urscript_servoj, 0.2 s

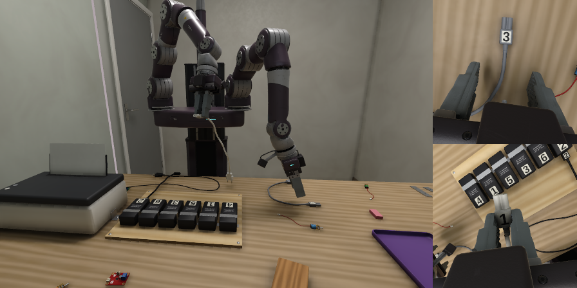R joints -47 25 -1 109 -30 40 93, 401 76 324, 35 -9 -93, -38 -92 -5, 18. L joints 23 50 20 104 80 -18 -16, 384 402 65, 2 34 -94, 100 -4 1, 60. Torso joints 776. Base. Camera 1074 202 396, -96 -11 -24, -11 99 -2
servoj([-0.8290, 0.4414, -0.0178, 1.9031, -0.5250, 0.7037, 1.6168]) # right
rq_move(206) # right
servoj([0.4004, 0.8805, 0.3450, 1.8122, 1.3976, -0.3186, -0.2788]) # left
rq_move(93) # left
set_torso([0.776])
set_base([0.000, 0.000, 0.0000])

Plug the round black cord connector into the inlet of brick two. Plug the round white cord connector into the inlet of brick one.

servoj([-0.8489, 0.5526, 0.0275, 1.8585, -0.4943, 0.5802, 1.5121]) # right
rq_move(255) # right
servoj([0.4744, 0.9837, 0.2231, 1.7848, 1.5730, -0.3143, -0.4317]) # left
set_base([0.000, 0.000, 0.0002])
